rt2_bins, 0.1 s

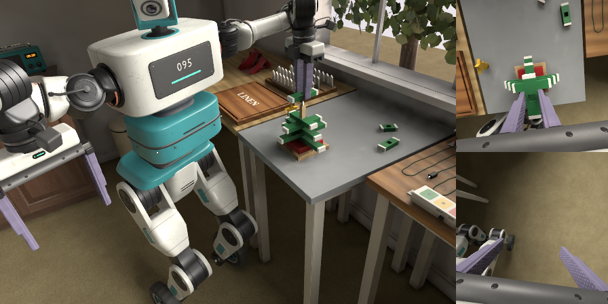R 289 -418 252, 0 0 -100, 0 -100 0, 128. L 289 332 203, 0 0 -100, 94 -33 0, 28. Base. Camera 831 -490 653, -63 55 -55, 71 70 -11

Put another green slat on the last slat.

0 128 128 128 128 128 128 0 128 128 125 128 128 128 255 128 128 128
